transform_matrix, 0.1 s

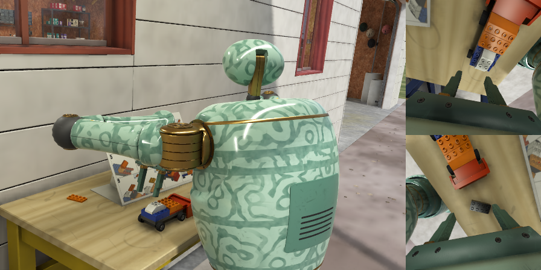R 368 -47 95, 0 13 -99, 100 4 0, 84. L 353 180 116, -12 28 -95, -91 -41 -1, 52. Base. Camera -621 733 590, 77 -59 -25, -59 -80 8
right matrix: -0.040 0.999 -0.001 0.368 0.990 0.040 0.135 -0.047 0.135 0.005 -0.991 0.095; gripper: 0.084
left matrix: 0.389 -0.914 -0.116 0.353 -0.870 -0.405 0.280 0.180 -0.303 -0.008 -0.953 0.116; gripper: 0.052
base: 0.000 0.000 0.000

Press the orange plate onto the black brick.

right matrix: 0.222 0.975 0.020 0.377 0.974 -0.222 0.050 -0.056 0.053 0.008 -0.999 0.081
left matrix: 0.619 -0.769 -0.160 0.393 -0.741 -0.639 0.205 0.215 -0.260 -0.008 -0.966 0.115
